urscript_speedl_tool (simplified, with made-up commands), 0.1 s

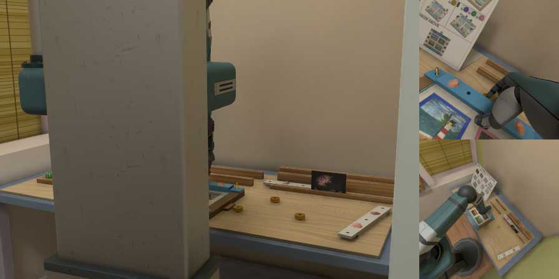R -44 420 1471, -25 96 11, 43 1 90, 30, tips 16 15 124, 15 78 125, 6 43 74. Base. Camera 1259, 0 19 98, 100 1 0

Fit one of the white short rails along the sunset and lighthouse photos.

speedl(in_tool([0.013, -0.001, -0.042, 0.00, 0.00, 0.00]), a=5)
rq_move(175)
set_thumb([0.000, 0.000, 0.000])
set_index([0.000, 0.000, 0.000])
set_middle([0.000, 0.000, 0.000])
set_base([0.000, 0.000, 0.00])
